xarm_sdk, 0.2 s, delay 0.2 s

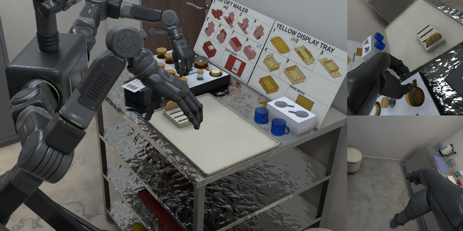R 428 -356 415, 0 0 -100, 100 0 0, 96, tips 15 -12 123, 21 106 124, 4 106 125, -13 107 122, -28 104 102. L 357 472 109, -1 1 -100, -67 74 2, 13, tips 15 -33 125, 24 -61 126, 6 -60 125, -10 -40 66, -22 -40 59. Base. Camera 550 -1325 1036, -10 84 -53, 99 12 0
right.set_servo_cartesian([427.9, -356.3, 415.2, 180.0, 0.3, 89.9])
right.set_gripper_position(850)
right.move_thumb(14.9, -12.0, 123.1)
right.move_index(21.1, 105.6, 124.2)
right.move_middle(3.9, 106.3, 125.3)
right.move_ring(-12.6, 106.7, 121.6)
right.move_little(-28.2, 104.4, 102.2)
left.set_servo_cartesian([357.2, 472.1, 109.1, 178.9, -0.1, -138.1])
left.set_gripper_position(111)
left.move_thumb(15.1, -32.8, 124.6)
left.move_index(23.5, -60.6, 125.9)
left.move_middle(6.0, -60.0, 125.2)
left.move_ring(-9.9, -40.2, 66.1)
left.move_little(-21.7, -40.1, 58.8)
base.move(0.0, 0.0, 0.0)

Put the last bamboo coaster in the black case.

right.set_servo_cartesian([427.9, -356.5, 415.1, 180.0, 0.2, 89.9])
left.set_servo_cartesian([344.8, 366.4, 108.1, 179.7, -0.2, -139.3])
left.set_gripper_position(112)
left.move_thumb(14.4, -32.5, 124.6)
left.move_index(23.5, -60.7, 125.9)
left.move_middle(6.0, -60.1, 125.2)
left.move_ring(-9.9, -40.2, 66.3)
left.move_little(-20.9, -39.3, 59.4)
base.move(0.1, 0.1, 0.0)
